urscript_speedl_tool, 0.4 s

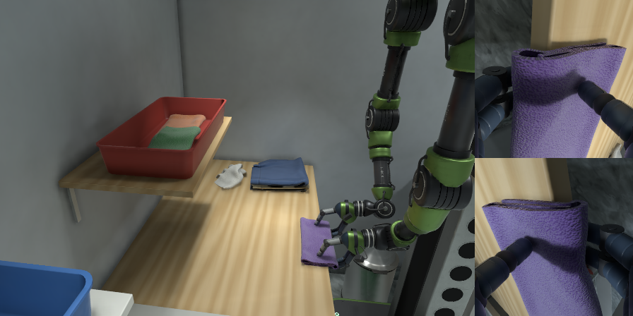R 340 796 1032, -68 72 10, 69 69 -22, 39, tips 0 -28 146, 12 28 147, -12 28 147. L 312 797 860, -69 72 10, -72 -69 8, 41, tips 0 30 145, 12 -28 146, -12 -28 147. Base. Camera 806, 0 43 90, 100 0 0

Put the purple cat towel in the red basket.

speedl(in_tool([-0.001, -0.003, -0.015, 0.00, 0.00, 0.00]), a=5) # right
rq_move(209) # right
set_thumb([0.000, 0.017, 0.000]) # right
set_index([0.000, -0.014, 0.000]) # right
set_middle([0.000, -0.014, 0.000]) # right
speedl(in_tool([-0.001, 0.002, -0.016, 0.00, 0.00, 0.00]), a=5) # left
rq_move(199) # left
set_thumb([0.000, -0.011, 0.000]) # left
set_index([0.000, 0.014, 0.000]) # left
set_middle([0.000, 0.014, 0.000]) # left
set_base([0.000, 0.000, 0.000])
